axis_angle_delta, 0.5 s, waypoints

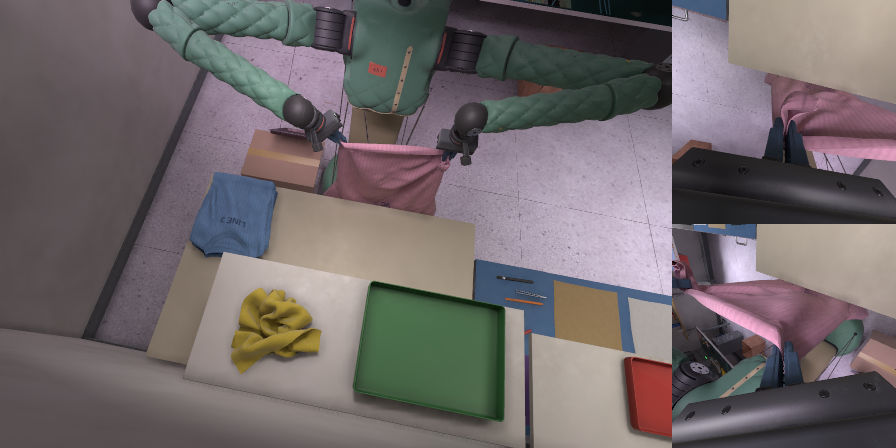R 460 -119 443, -21 60 -77, 39 -67 -63, 4. L 459 229 446, -6 0 -100, 0 -100 0, 5. Camera 1159 -45 1434, -38 -3 -93, -18 98 4

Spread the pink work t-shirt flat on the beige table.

right position: 2.3 0.0 -10.6; rotation: -0.07 -0.98 -0.19 2.7; gripper: 0.0
left position: 2.3 0.0 -10.7; rotation: -0.03 -1.00 0.08 2.6; gripper: 0.0
